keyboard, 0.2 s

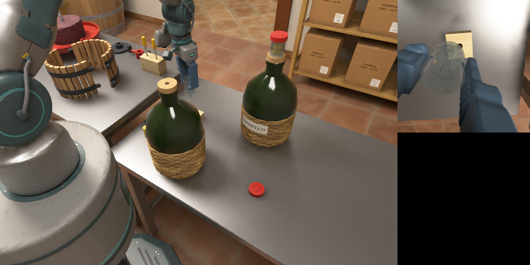R -78 548 839, 0 100 0, -55 0 83, 40. Camera 745, -4 69 72, 100 6 0

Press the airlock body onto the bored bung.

> a5 r44 s20 q1 x9
